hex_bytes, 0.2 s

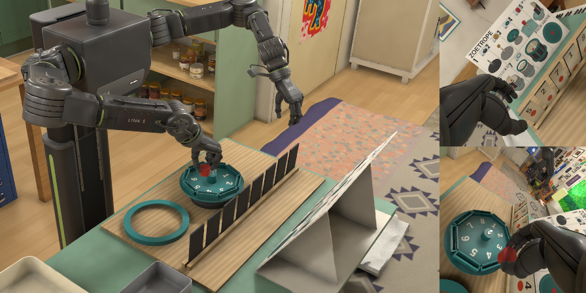R -10 786 1159, -1 100 -2, 84 2 55, 22, tips 13 22 104, 20 57 105, 5 57 106, -8 36 47, -18 35 43. L 222 747 1368, 0 100 0, -63 0 78, 40, tips 13 -13 105, 20 -65 106, 5 -65 106, -9 -34 55, -18 -33 50. Base. Camera 943, 2 53 85, 100 -4 0

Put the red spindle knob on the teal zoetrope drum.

88590480B7F87FD408E85800800800800800800800800800800800800800800800800800800800800800820800800800800800800800800800800800800800800800800800800
